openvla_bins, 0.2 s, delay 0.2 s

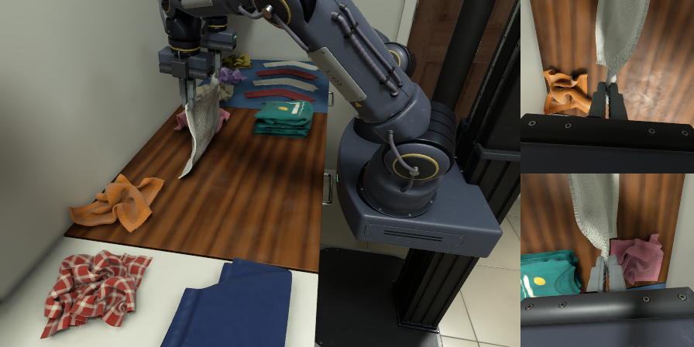R -132 -296 920, -8 78 62, -98 -19 11, 4. L -174 -173 765, -9 78 62, 97 20 -11, 4. Base. Camera 1349, -3 -80 -61

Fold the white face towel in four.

140 117 118 128 130 126 7 141 117 116 127 130 125 0 128 128 128
